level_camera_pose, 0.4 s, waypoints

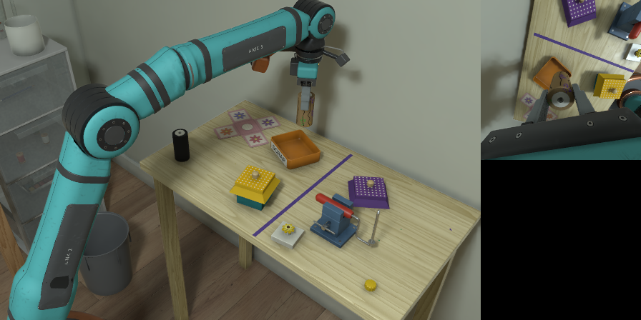R 166 691 1121, 0 100 -1, -18 -1 -98, 44. Camera 902, 0 62 78, 100 1 0
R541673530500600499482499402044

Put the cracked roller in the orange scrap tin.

R537692541499600500483500402037
